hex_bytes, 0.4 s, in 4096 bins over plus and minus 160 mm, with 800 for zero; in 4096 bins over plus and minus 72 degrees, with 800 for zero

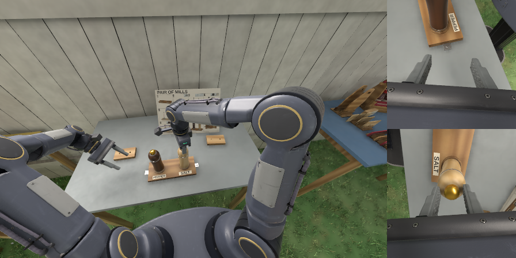R -52 511 352, 0 100 0, -37 0 93, 38. L -351 569 317, 70 70 -12, -17 0 -98, 67. Base. Camera 696, 0 73 68, 100 0 0

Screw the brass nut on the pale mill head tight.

7E27FB730800800800A7B80080080080080080064D800800800
